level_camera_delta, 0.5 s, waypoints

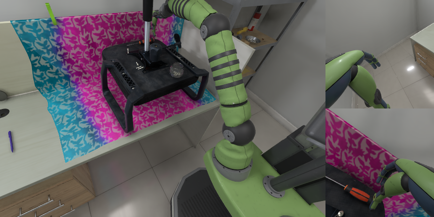R -24 445 1053, -14 97 20, -55 -24 80, 54, tips 15 7 146, 23 76 144, 6 76 143. L 53 225 -57, 0 100 0, 87 0 49, 118, tips 15 27 141, 23 -110 144, 6 -110 144. Camera 785, 8 76 65, 99 -11 0

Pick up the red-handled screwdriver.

R498531505500500500488t500505500i500495500m500495500 L500500500500500500500
